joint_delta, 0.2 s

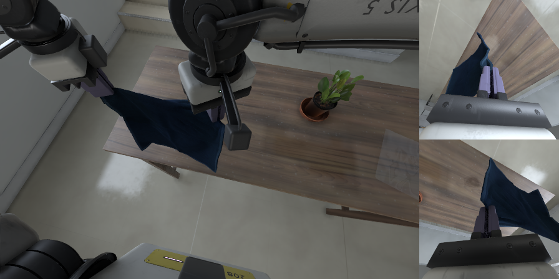R joints 129 13 -100 107 -53 80 -127, 372 34 319, -2 0 -100, -56 83 1, 4. L joints 122 61 -93 123 117 -102 0, 376 274 319, -1 0 -100, 91 42 -1, 3. Torso joints 305. Base. Camera 215 11 568, 35 7 -93, 20 -98 0

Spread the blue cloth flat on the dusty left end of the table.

R457496471482466481477497 L465489461478455539492497 B500500500
